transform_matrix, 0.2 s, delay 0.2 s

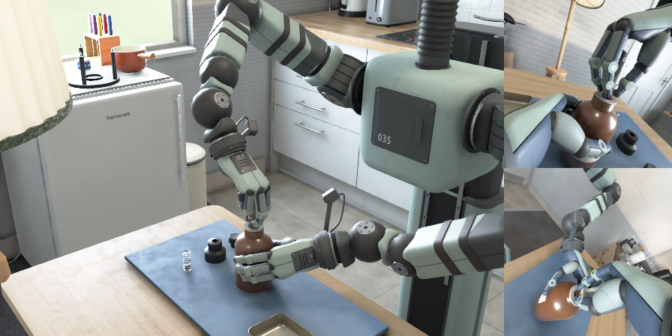R 478 -22 943, 0 1 -100, 0 100 1, 7, tips 13 28 104, 20 46 105, 5 49 105, -8 34 52. L 478 -21 873, 17 -92 -35, -98 -18 0, 60, tips 13 -5 105, 18 -77 105, 4 -77 105, -10 -77 102. Base. Camera 1004 659 1417, -56 -73 -40, -79 61 0
right matrix: -1.000 -0.004 -0.004 0.478 -0.005 1.000 0.013 -0.022 0.004 0.013 -1.000 0.943; gripper: 0.007; thumb: 0.013 0.028 0.104; index: 0.020 0.046 0.105; middle: 0.005 0.049 0.105; ring: -0.008 0.034 0.052
left matrix: 0.063 -0.983 0.174 0.478 -0.340 -0.185 -0.922 -0.021 0.938 -0.001 -0.346 0.873; gripper: 0.060; thumb: 0.013 -0.005 0.105; index: 0.018 -0.077 0.105; middle: 0.004 -0.077 0.105; ring: -0.010 -0.077 0.102
base: 0.000 0.000 0.000

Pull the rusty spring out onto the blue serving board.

right matrix: -1.000 -0.005 -0.004 0.479 -0.005 1.000 0.013 -0.023 0.004 0.013 -1.000 0.963; gripper: 0.000; thumb: 0.013 0.035 0.102; index: 0.019 0.044 0.104; middle: 0.005 0.045 0.104; ring: -0.008 0.034 0.049
left matrix: 0.066 -0.983 0.173 0.478 -0.338 -0.185 -0.923 -0.021 0.939 0.003 -0.344 0.873; gripper: 0.045; thumb: 0.015 -0.037 0.099; index: 0.017 -0.061 0.105; middle: 0.004 -0.068 0.105; ring: -0.010 -0.072 0.102
